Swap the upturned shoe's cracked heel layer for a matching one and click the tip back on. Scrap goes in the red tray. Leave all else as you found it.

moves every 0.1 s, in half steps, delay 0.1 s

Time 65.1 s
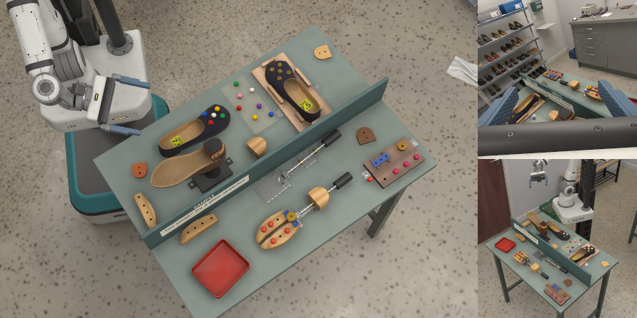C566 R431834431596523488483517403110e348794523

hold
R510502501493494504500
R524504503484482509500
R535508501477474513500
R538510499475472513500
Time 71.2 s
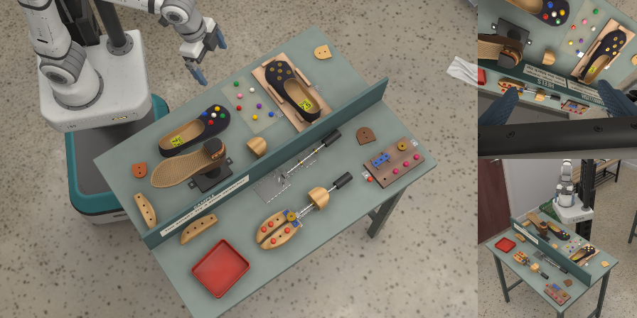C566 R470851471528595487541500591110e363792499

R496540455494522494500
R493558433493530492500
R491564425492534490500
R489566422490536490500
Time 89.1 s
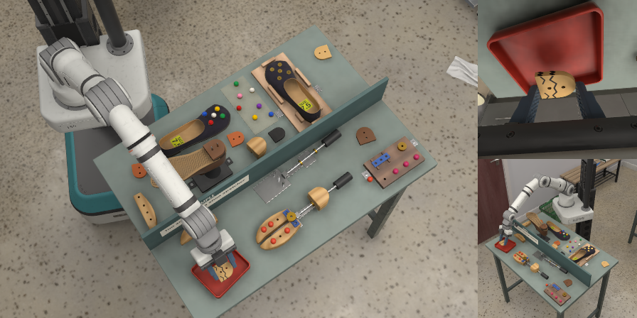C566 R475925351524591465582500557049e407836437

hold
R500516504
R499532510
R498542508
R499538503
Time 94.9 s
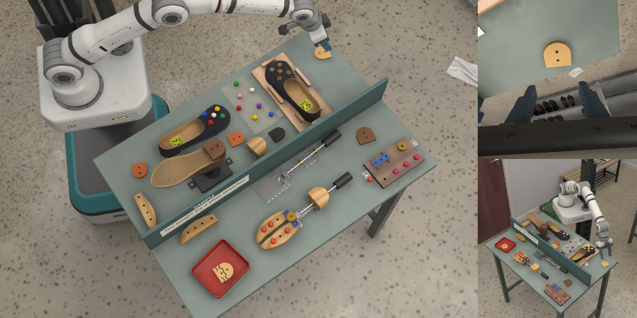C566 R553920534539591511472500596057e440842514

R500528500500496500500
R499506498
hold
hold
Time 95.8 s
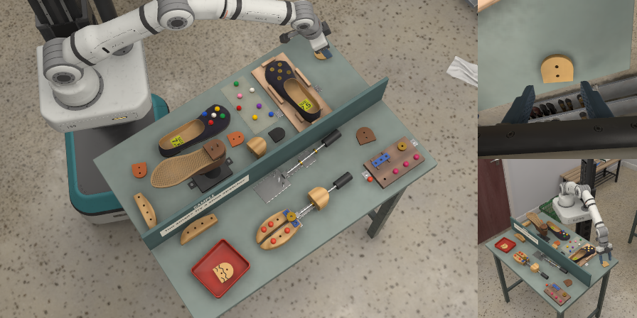C566 R554930534539592512471500596065e443848514

R504532503
R501528502
R500516500
R500504500
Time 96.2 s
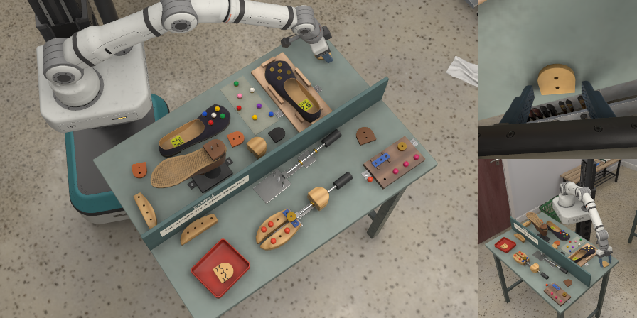C566 R555937535539591512471500596065e445852515

R500500500
hold
R500500500500500500479
hold
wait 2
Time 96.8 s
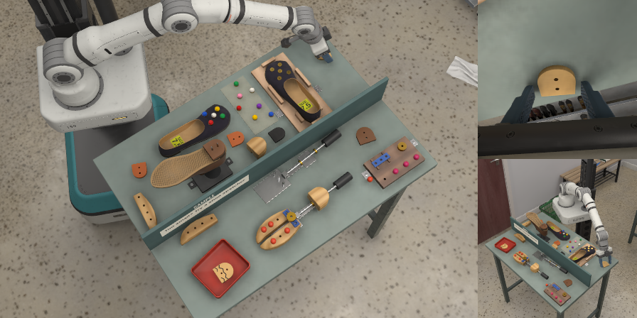C566 R555937535539591512471500596059e446852515

hold
hold
hold
R500500500500500500495
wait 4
R500476500500504500500
R499450498500506500500
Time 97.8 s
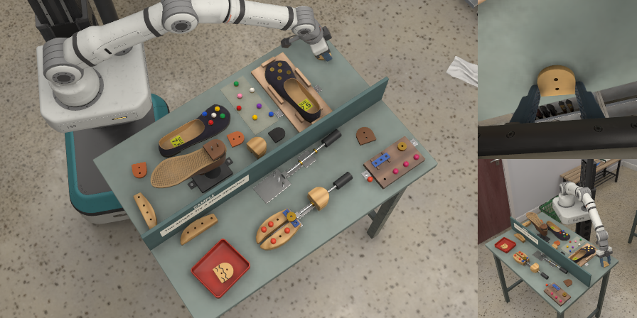C566 R555937535539591512471500596048e446853515

R493422492500514500500
R485414481500524500500
R476426470500532500500
R471448459500534500500
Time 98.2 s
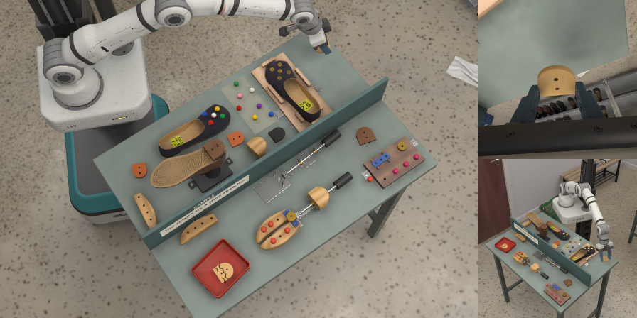C566 R553922532540591507484500599048e442845514

R470472457498536501500
R470478457500538500500
R468482458500538500500
R463482454500540500500
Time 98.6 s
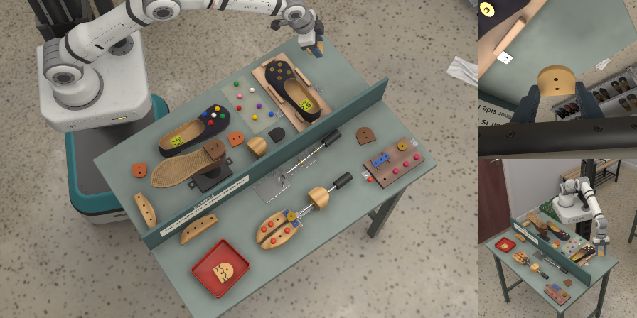C566 R547916524541591496509500600048e436835513

R460484449498540501500
R458482448498540501500
R457482446499540503500
R456482444500540500500
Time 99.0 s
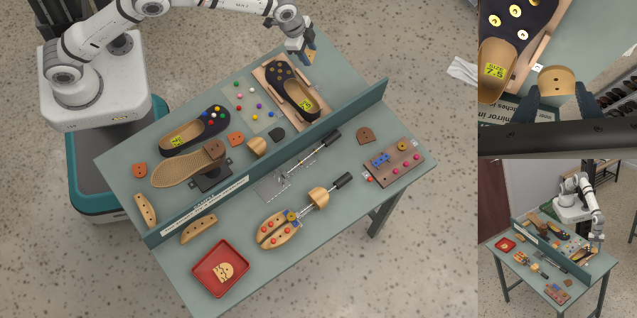C566 R539912514538591485537500593048e431827511

R456484444500538500500
R454482445500538500500
R454484445499540503500
R454484445498540501500
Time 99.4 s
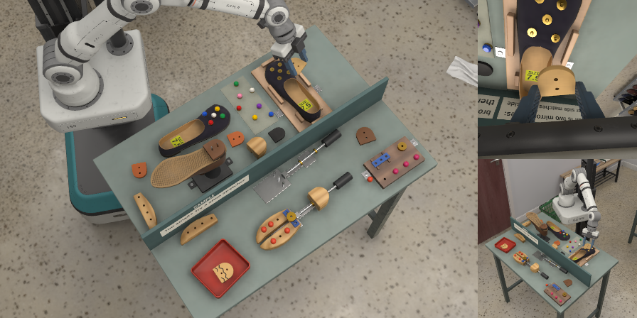C566 R529909502533591476560500580048e425821508

R454482445500540500500
R452482446500540500500
R455482447500540500500
R455484447498538501500
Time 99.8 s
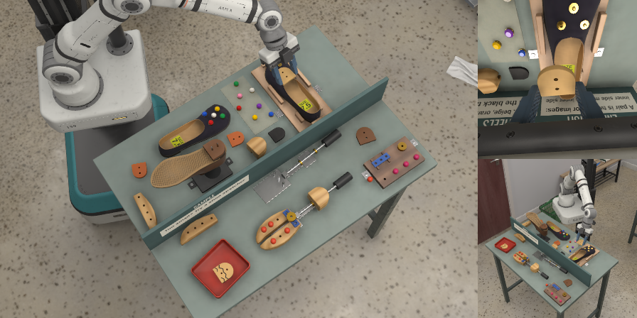C566 R520905491524591467581500559048e421817505

R453484448498538501500
R452484446501538502500
R452484446501540502500
R453484448500540500500
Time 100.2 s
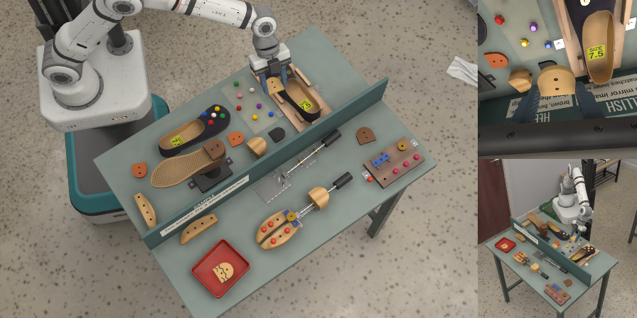C566 R510902480515591462594500535048e417813502

R454482450498540501500
R453482448500538500500
R453484448500540500500
R453484448500540500500
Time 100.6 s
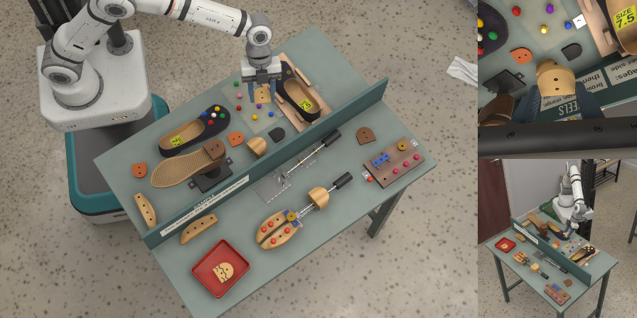C566 R501899469504591460600500508048e413811498

R454482450498540501500
R454482450498538501500
R454482450500538500500
R451482449500538500500
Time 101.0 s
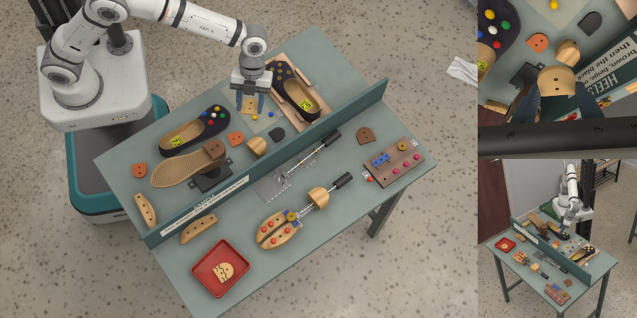C566 R491895459492591460598500480048e411809494

R452484451501540502500
R452484451501540502500
R455484452498540501500
R456484453498538501500
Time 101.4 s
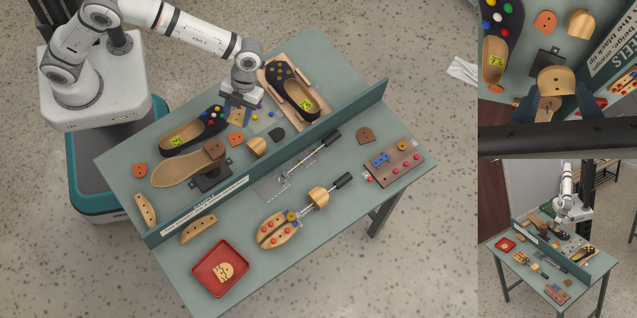C566 R482892449481592464589500454048e408808490

R458486457500538500500
R462486459500540500500
R465488465500540500500
R467490468498538501500
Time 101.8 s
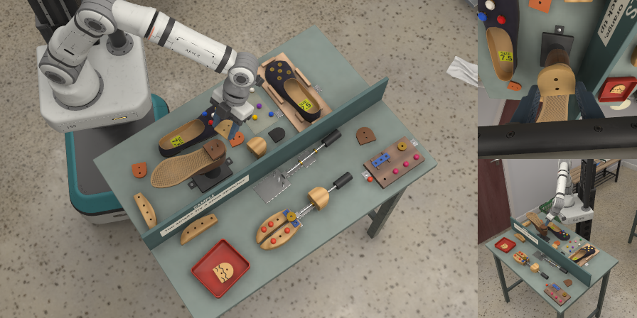C566 R473889440472591471572500431048e406807485

R465492462500530500500
R462496457500522500500
R472512470500512500500
R486526487
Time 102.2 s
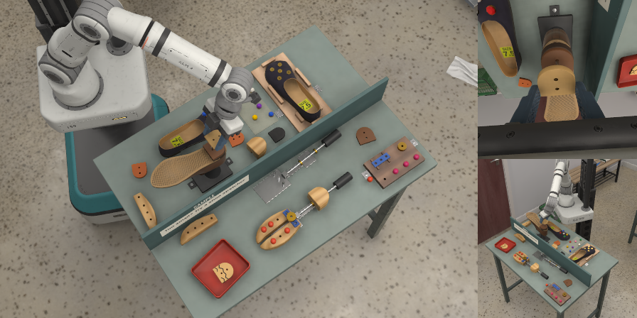C566 R466888432467592477557500418048e404807481

R498524496
R499510498
hold
hold
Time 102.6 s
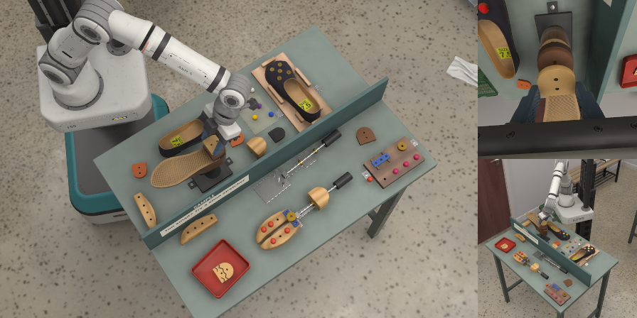C566 R465892431467591477557500418048e405808479

R501502502
R500506500
R500508500
R500508500
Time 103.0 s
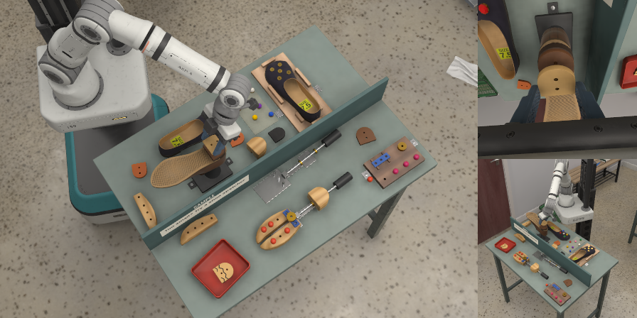C566 R465893431467591477557500418048e405808479

R500508500
R500508500
R500508500
R500510500
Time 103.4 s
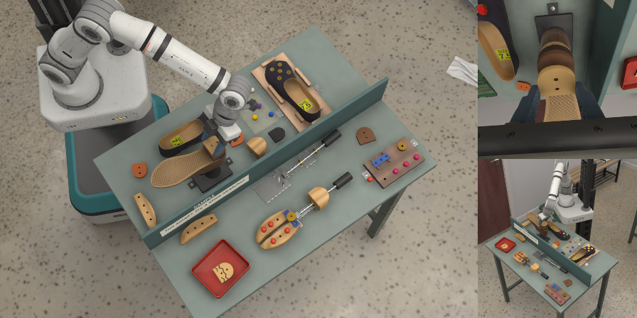C566 R465894431467591477557500418048e405808479

hold
R500510500
hold
hold
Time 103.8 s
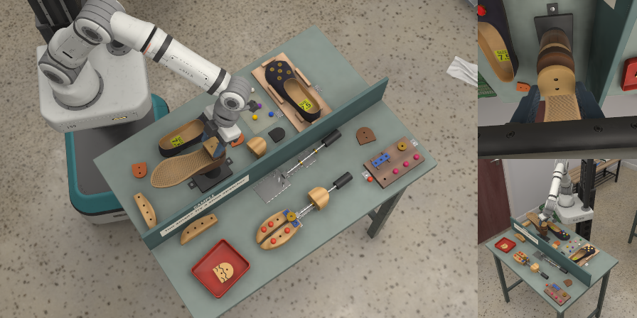C566 R465895431467591477557500418048e405808479

R501506502
R501512502
R501518502
R501516502
